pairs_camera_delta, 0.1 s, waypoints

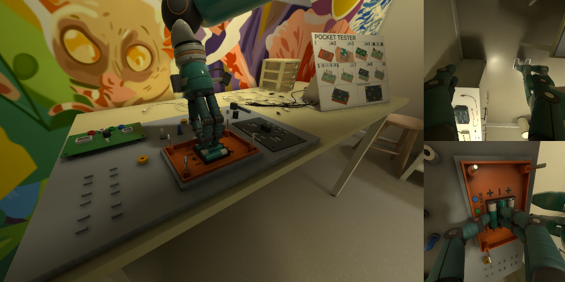R -14 -5 325, 17 96 23, 47 12 -87, 17, tips 0 -16 146, 12 18 147, -12 19 147. L -557 -80 -219, 0 86 51, 86 -27 44, 126, tips 0 75 145, 12 -74 147, -12 -74 147. Base. Head -31 31. Camera 205, 0 -86 -51

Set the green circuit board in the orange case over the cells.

R: position x=+0 y=-1 z=+0 rotation rx=+0.5 ry=-0.4 rz=-0.3 grip=+2 thumb thumb_x=+0 thumb_y=-3 thumb_z=+0 index index_x=+0 index_y=+1 index_z=+0 middle middle_x=+0 middle_y=-1 middle_z=+0 | L: position x=+0 y=+0 z=+0 rotation rx=+0.0 ry=+0.0 rz=+0.0 | base forward=+0 left=+0 turn_left=+0.0 | head pan=+0.1 tilt=+0.0
